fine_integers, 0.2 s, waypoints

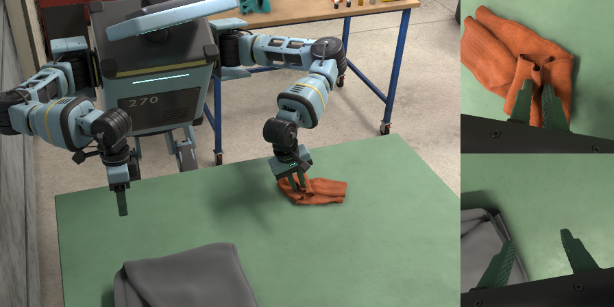R 597 -195 164, 9 -1 -100, -99 6 -9, 61. L 515 314 27, 2 32 -95, -3 -95 -32, 15. Base. Camera 1702 -267 1091, -77 24 -59, 30 95 0
59732,-19485,16374,-21045,22452,-1054,6093,51548,31357,2687,-28181,491,-196,1470,0,0,0

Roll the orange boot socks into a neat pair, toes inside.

59761,-19410,16370,-21049,22456,-1056,6093,51456,31655,2283,-27967,487,-194,873,-4,2,0
